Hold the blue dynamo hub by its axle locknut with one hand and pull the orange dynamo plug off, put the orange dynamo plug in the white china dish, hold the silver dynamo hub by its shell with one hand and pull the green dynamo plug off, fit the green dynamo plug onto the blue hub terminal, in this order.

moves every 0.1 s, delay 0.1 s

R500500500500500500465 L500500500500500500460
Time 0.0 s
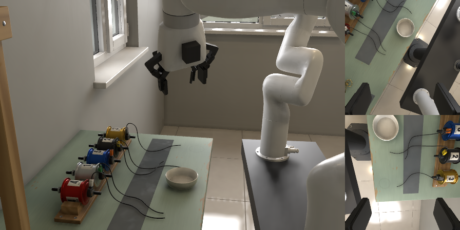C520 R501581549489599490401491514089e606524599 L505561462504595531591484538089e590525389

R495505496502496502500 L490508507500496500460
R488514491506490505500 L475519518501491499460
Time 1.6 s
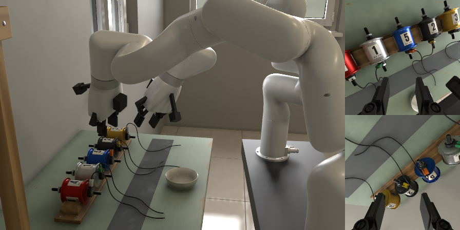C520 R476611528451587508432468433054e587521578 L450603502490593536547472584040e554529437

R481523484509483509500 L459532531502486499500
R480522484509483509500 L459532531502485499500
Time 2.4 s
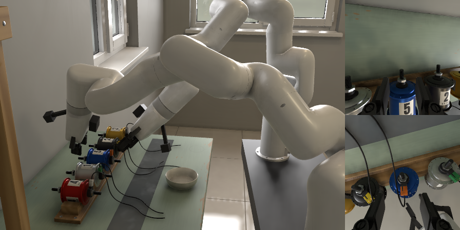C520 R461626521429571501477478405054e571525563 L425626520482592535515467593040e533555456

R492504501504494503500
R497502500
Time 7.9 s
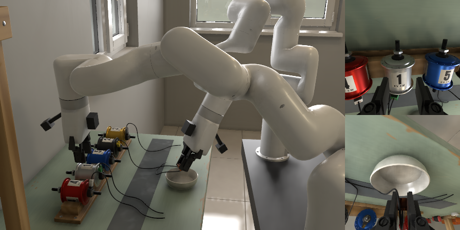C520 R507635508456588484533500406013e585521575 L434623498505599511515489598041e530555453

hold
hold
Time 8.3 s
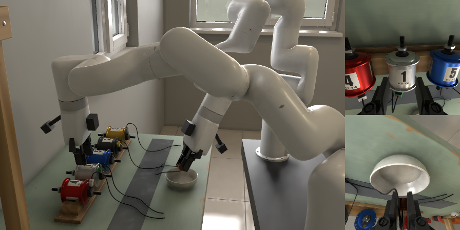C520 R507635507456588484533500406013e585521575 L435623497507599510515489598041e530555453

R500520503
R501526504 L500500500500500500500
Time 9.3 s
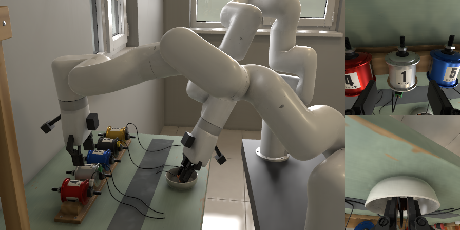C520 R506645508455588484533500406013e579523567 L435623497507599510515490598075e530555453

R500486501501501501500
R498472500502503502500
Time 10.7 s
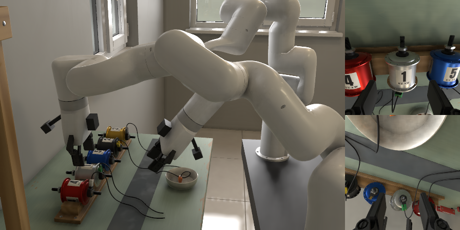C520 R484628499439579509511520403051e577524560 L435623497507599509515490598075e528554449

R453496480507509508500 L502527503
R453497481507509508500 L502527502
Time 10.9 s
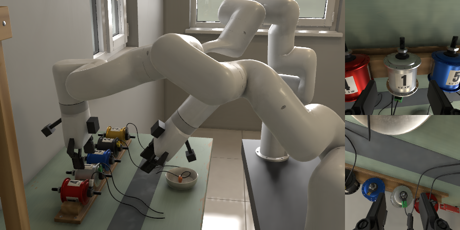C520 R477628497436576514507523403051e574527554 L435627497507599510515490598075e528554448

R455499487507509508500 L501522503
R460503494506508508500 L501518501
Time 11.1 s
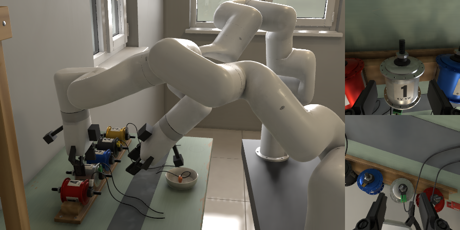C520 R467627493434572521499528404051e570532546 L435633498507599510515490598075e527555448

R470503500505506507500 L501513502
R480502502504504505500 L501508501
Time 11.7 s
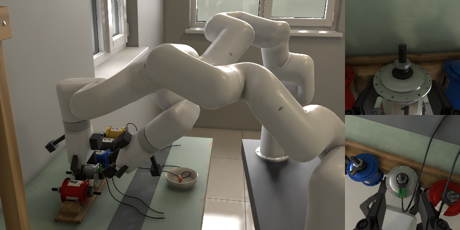C520 R454628491430563533487534407051e564541536 L436638498507599510515490598075e527556449

hold
R493506504 L500500500500499500460
R486511507 L500500500500499500460
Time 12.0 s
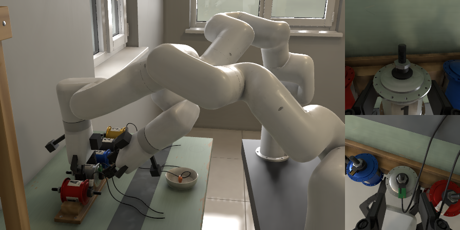C520 R454628491430563533487534407051e564541536 L435638498507599510515490598075e527556449

R485513509 L500500500500500500460
R491507505 L500500500500500500460
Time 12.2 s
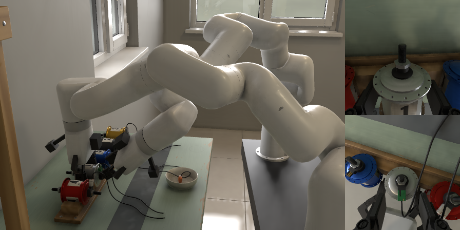C520 R452630493430563533487534407051e562542536 L435638498507599510514489598067e527556449

R497503500 L500500500500500500490
L500500500500500500490
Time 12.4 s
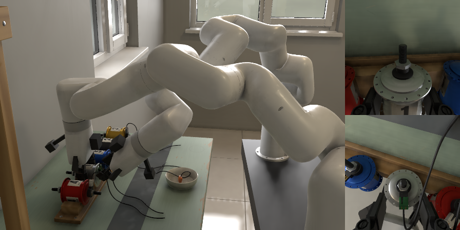C520 R449632494430563533487534407051e561543535 L435639498507599510514490598057e527556449

L500500500500500500490
hold
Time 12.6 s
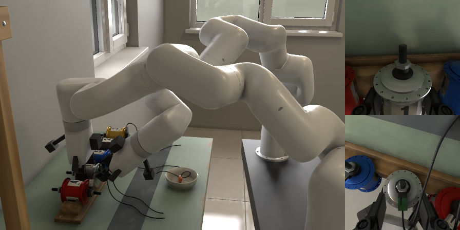C520 R449632494430563533487534407051e560544535 L435639498507599510514490598057e527556449

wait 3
R500500500500500500460
R500500500500500500460
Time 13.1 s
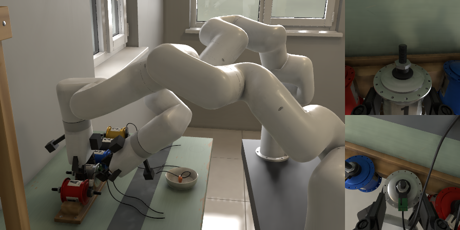C520 R449632494430563533487534407051e560543535 L435639498507599510514490598057e527556449

R500500500500500500460
R500500500500500500465
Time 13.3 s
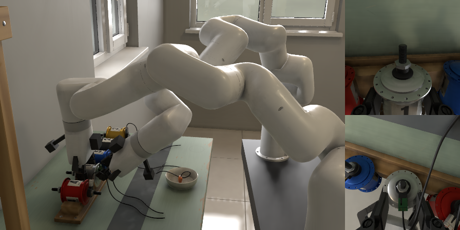C520 R449632494430563533487534407035e560543535 L435639498507599510514490598057e527556449

hold
hold
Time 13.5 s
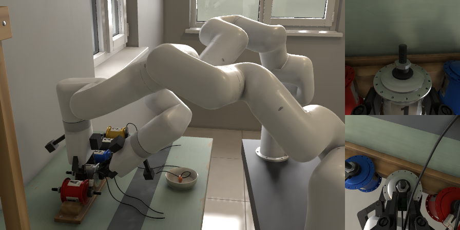C520 R449632494430563533487534407013e560543535 L435639498507599510514490598057e527556449

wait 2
R500498499 L500501501
R500497499 L500502501
R500495498
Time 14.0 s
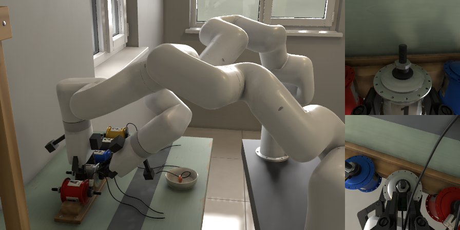C520 R449632494430563533487534407013e561543535 L435639498507599510514490598057e527556449

R500493497
R500492496
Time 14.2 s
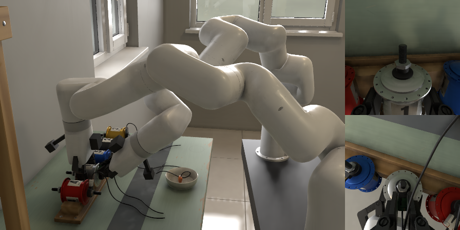C520 R449632494430563533487535407013e560543535 L435638498507599510514490599057e527556449

R500490495
R500487494 L500501501
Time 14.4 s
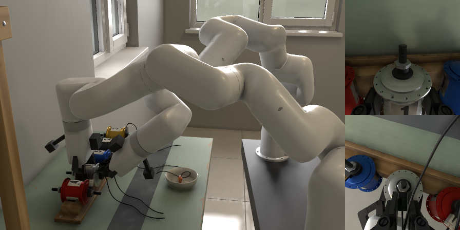C520 R449632494430563534487535407013e560543535 L435638498507599509514490598057e527556449

R500486494 L500500500
R500488495
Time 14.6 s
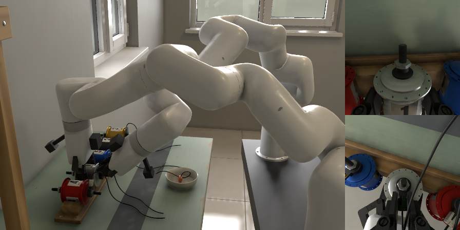C520 R449631494430563534487535407013e560543536 L435638498507599509514490598057e527556449

hold
hold
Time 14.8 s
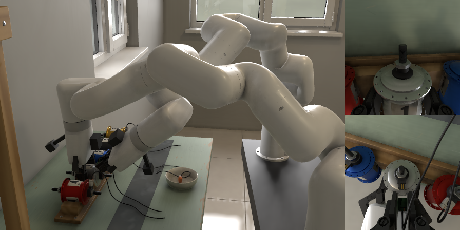C520 R449627492430563533487534407013e561542536 L435638498506599510514490598057e527556449

hold
hold
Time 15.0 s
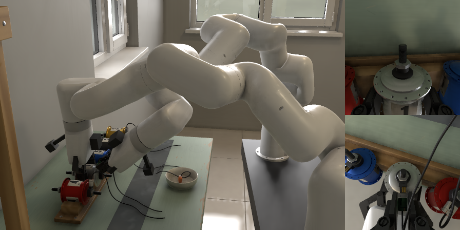C520 R449628493430563533487534407013e561542536 L435638498506599510514490598057e527556449

hold
R504495512494500501500 L500500500500500500511
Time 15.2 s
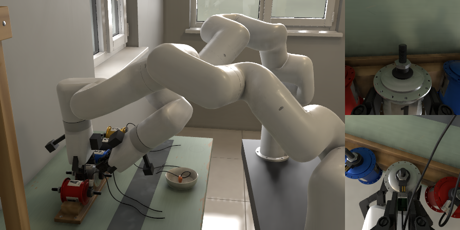C520 R449628492430563533487534407013e561542536 L435638498506599510514490598057e527556449

R509490525487500502500
R510486535482500503500
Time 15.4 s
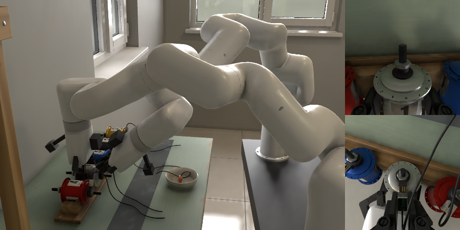C520 R450627493430563532487532406013e562541537 L435639498506599510514489598059e527556449

R511489534481500502500 L500498500
R510494533482500502500 L499487498
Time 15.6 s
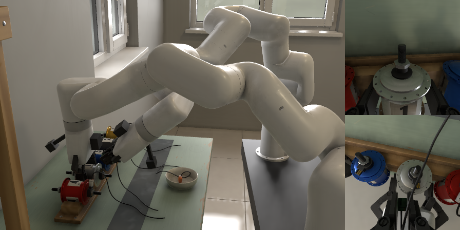C520 R452624500428565524486520403013e565535544 L435638498506599510514490598068e527556449

R504496534482500502500 L498474498
R501501534482500502500 L496464499503500503500
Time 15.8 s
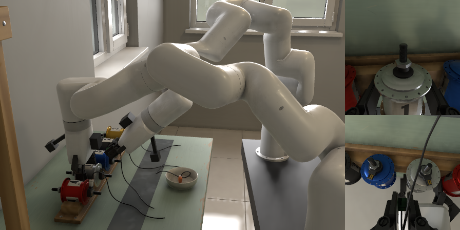C520 R454622506427566516486508401013e568531550 L436637498507599509514490599068e527555449

R498503533482500502500e502495513 L495466502505499505500
R499507528484500502500 L493474513506499507500
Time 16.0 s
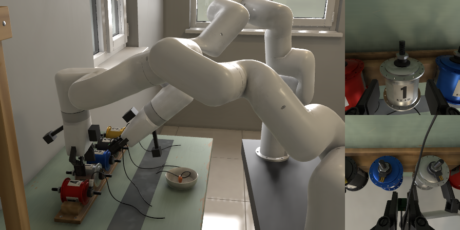C520 R454622513426566508486496401013e569528555 L435630498505599511514489598068e528553448

R499510523487500501500 L489481526507498508500
R499511514493500500500 L486492538508498509500
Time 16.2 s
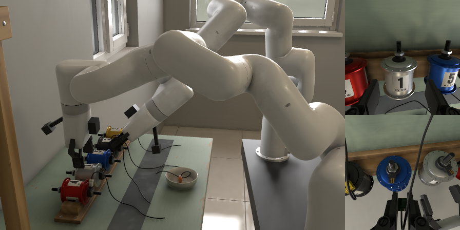C520 R454623519424565500486484402013e569528556 L433624499500599515514485598068e530550447

R498509507497500500500 L483498542508498509500
L484504541508498509500
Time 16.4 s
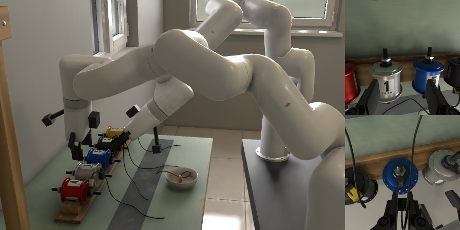C520 R454625522424565496486478404013e567528557 L431622506494598520513481597068e530551448

L487509535508498509500
R500500501 L491512521506498508500
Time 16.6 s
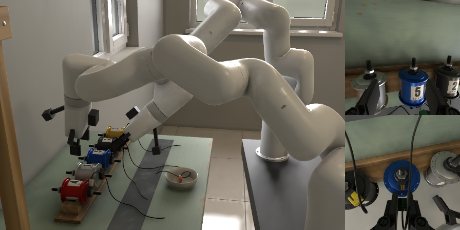C520 R453627522424565495486477404013e566529556 L427622515488596525513476596068e529554450

L494512511504499506500
hold
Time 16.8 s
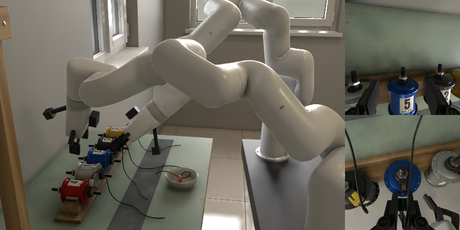C520 R453627522424565495486477404013e566529556 L425624520482594529513473595068e529555451

L499503501
hold
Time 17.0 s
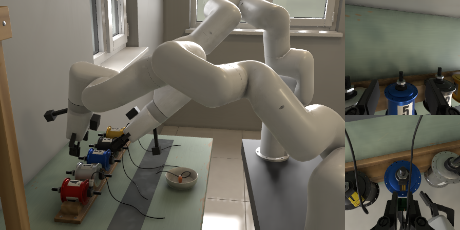C520 R453627522424565495486477404013e566529556 L425626521480593530514472595068e529555452

hold
hold
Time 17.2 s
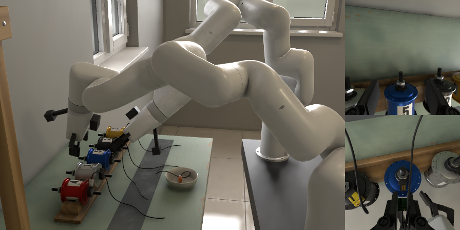C520 R454627522424565495486477404013e566529556 L425626521480593531514472595068e529555452

hold
L501511502501500500464
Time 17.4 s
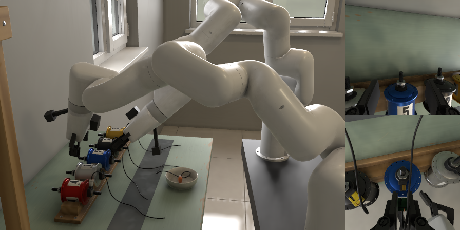C520 R454627522424565495486477404013e566529556 L425626521480593531514472595068e529555452

L502521504
L504529505
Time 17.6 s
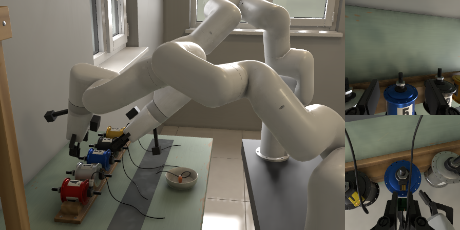C520 R454627522424565495486477404013e566529557 L425628521480593531514471595064e529555452

L503524504
L501513504
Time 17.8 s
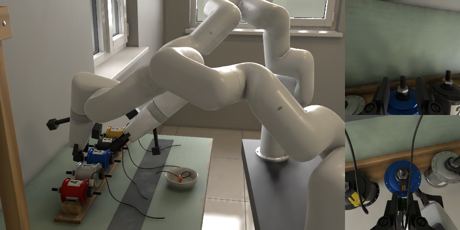C520 R453627522424565495486477404013e566529556 L426634522480593531514471595033e529557453

L501509503
hold
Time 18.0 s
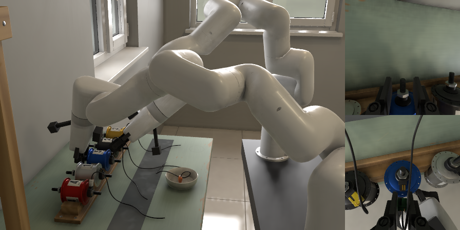C520 R453627522424565495486477404013e566529556 L426637523480593531514471595032e528558453

L500501501
hold
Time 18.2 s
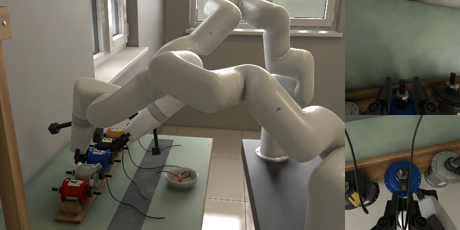C520 R453627522424565495486477404013e566529556 L426637523480593531514471595032e528559454

hold
hold
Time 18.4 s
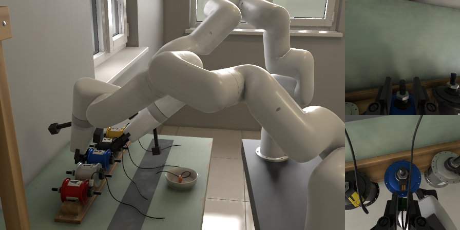C520 R453627522424565495486477404013e566529556 L426638523480593531514471595032e528559454

R500502499 L500499500500500500468
R500505499501500500500
R500507498
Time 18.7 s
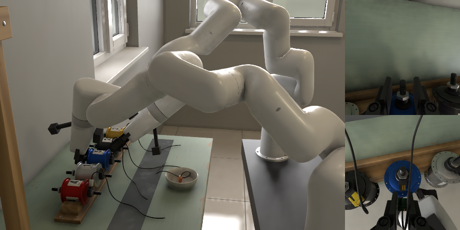C520 R453627522424565495486477404013e566529556 L426638523480593531514471595032e528559454

R500506498 L500500500
R500505498
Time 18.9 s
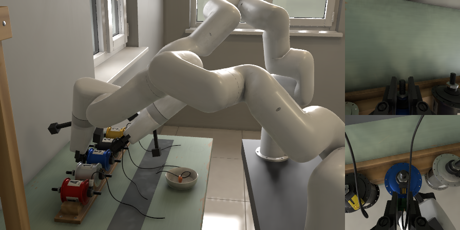C520 R454629522424565496486478403013e565529556 L426637523480593531514471595016e528559454

R500505499
R500506499
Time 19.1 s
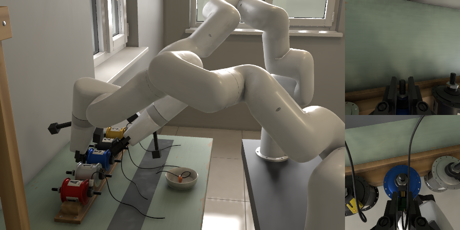C520 R454630522424565496486478403013e565530555 L426637523480593531514471595016e528559454

R500508498
R500510498
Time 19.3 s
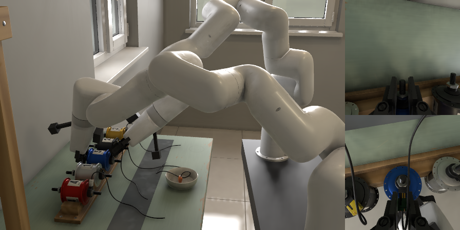C520 R453630522424565496486478404013e565530555 L426637523480593531514471595016e528559454

R500512497
R500513497
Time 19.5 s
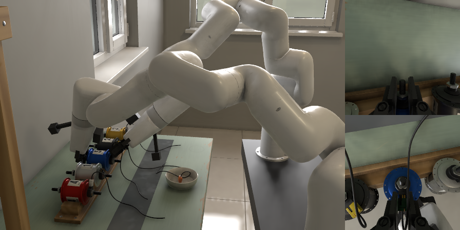C520 R453631521424564496486478404013e564530555 L426637523480593531514471595016e528559454

R500514497
hold
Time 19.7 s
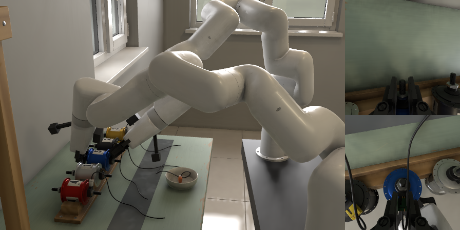C520 R453632521423564496486477404013e564531554 L426637523480593531514471595016e528559454

hold
R501509498
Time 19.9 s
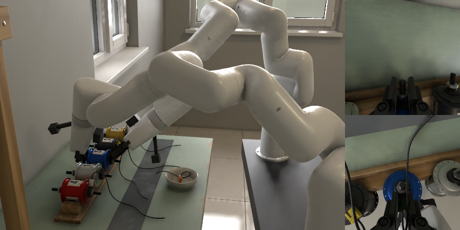C520 R453632521423564496486477404014e563531554 L426637523480593532514471595016e528559454

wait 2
R501506499
R501503499
R501500500
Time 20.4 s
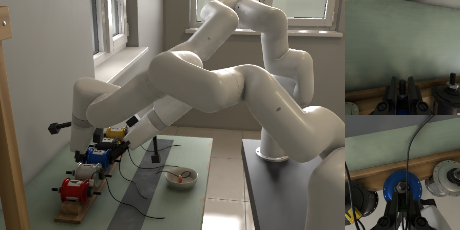C520 R453632521423564496486477404013e563531554 L426637523480593532514471595016e528559454

R501498500
hold
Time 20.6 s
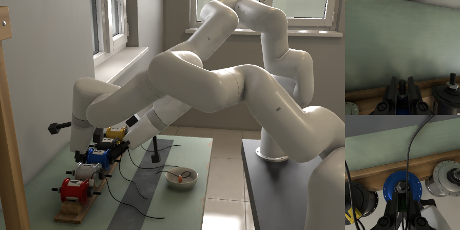C520 R453632521424565496486478404013e563531554 L426637523480593532514471595016e528559454

hold
hold
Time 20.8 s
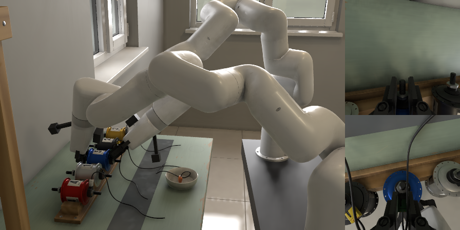C520 R453632521424565496486478403013e563531554 L426637523480593531514471595016e528559454

R501498500500500500533 L500500500500500500524
hold
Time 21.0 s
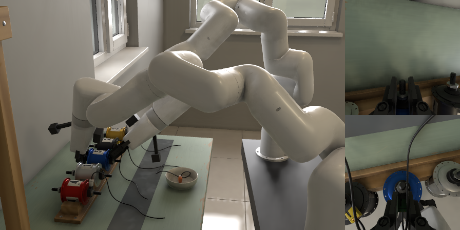C520 R453632521424565496486478403013e563531554 L426637523480593531514471595016e528559454

hold
hold
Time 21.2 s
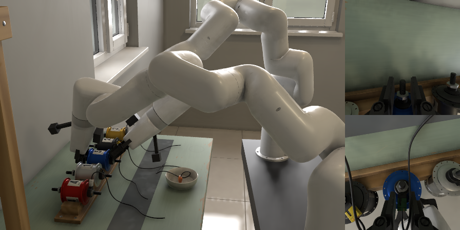C520 R454632521424565496486478404028e564531554 L426637523480593531514471595033e528559454

hold
hold
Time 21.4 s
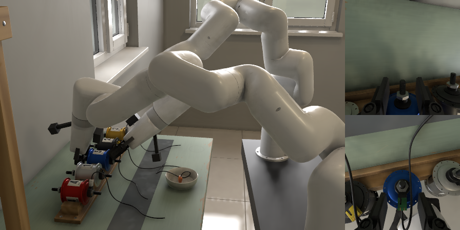C520 R454632521424565496486478404047e564531554 L426637523480593531514471595041e528559454

R505494501 L499494499
R514484501 L498483496
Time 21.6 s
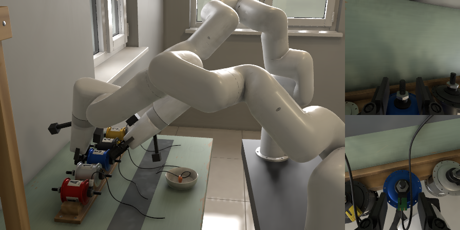C520 R454632521424565496486478403047e564531554 L426637523480593531514471595041e528559454

R522470501 L496470494
R527461501 L496462494
